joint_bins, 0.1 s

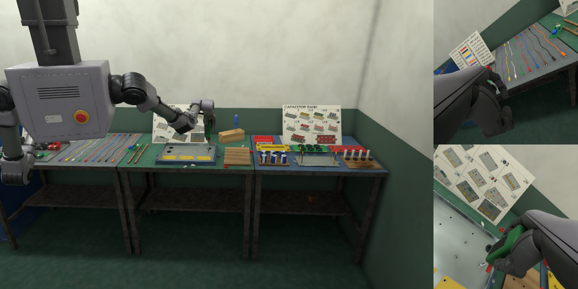R joints 34 35 58 33 -60 -7, 599 -596 966, 0 0 -100, 98 -21 0, 35, tips 16 20 124, 23 71 126, 5 71 125, -13 69 121, -32 65 109. L joints 2 12 125 10 -89 6, 459 309 1007, 0 0 -100, -100 0 0, 6, tips 16 -31 108, 22 -61 109, 5 -43 74, -11 -40 66, -27 -38 60. Torso joints 552. Base. Camera -1062 -329 1599, 90 -18 -40, -20 -98 -1

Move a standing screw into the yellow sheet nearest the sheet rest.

128 128 128 128 128 128 54 128 128 128 128 128 128 128 128 128 128 128 128 128 128 128 128 128 128 128 128 128 16 128 128 128 128 128 128 128 128 128 128 128 128 128 128 128 128 128 128 128
